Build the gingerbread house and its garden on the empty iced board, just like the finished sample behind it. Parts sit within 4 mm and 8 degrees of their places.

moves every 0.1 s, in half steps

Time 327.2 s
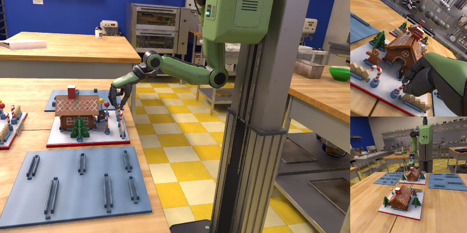C522 R450602519488599493404486477002t515539625i524556626m507556626r490541559e546573554

Rt500498500i500503500m500503500
Rt500497500i500504500m500505500
Rt500491500i500508500m500508500r500500501
Rt500488500i500509500m500509500r500500503
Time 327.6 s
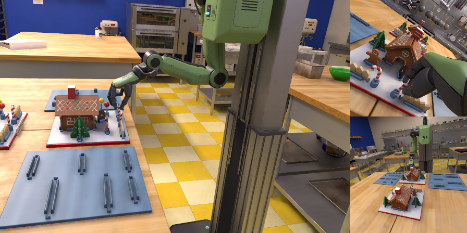C522 R450602519488599493404486477011t515535625i524560626m507562626r490541561e546573554

Rt500491499m500506500r500500504
hold
Rr500500502
hold
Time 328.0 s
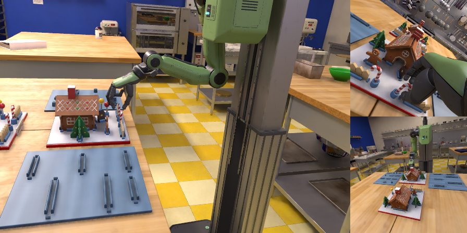C522 R450602519488599493404486477026t515526624i524567626m507568626r490541565e546573554

hold
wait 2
R500482498t500492500i499508500m500508500
R502464500t500484500i499517500m500516500
R506454503499500506500t500484500m500515500
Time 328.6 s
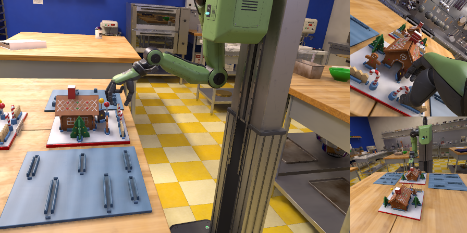C522 R450597519487599492404486477047t515516624i523579626m507578626r490541565e546574553

R509450506495502513500
R518450510490502520500
R528450512486502528500
R535450511484502531500
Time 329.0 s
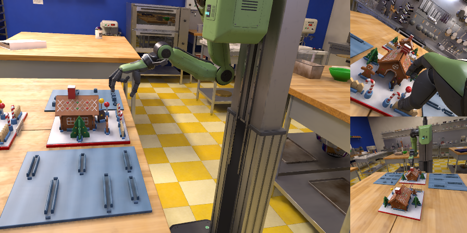C522 R454586520470594485407468480060t515509624i523584626m507584626r490541565e554571559

R537450507479500533500
R536454503477498532500
R535460501476498530500
R533464500473496525500
